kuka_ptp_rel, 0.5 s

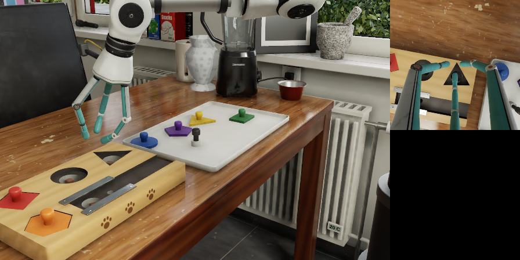R joints 56 19 -66 74 -136 73 -23, 654 14 92, 35 9 -93, -26 -95 -19, 30, tips 0 -22 200, 18 10 199, -18 10 199. Torso joints 464. Base. Camera -46 581 430, 56 -75 -35, -80 -60 0

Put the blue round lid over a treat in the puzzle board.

PTP_REL {A1 -2.07, A2 10.64, A3 2.75, A4 1.83, A5 3.47, A6 -3.33, A7 -4.10}
GRIP(29.9)
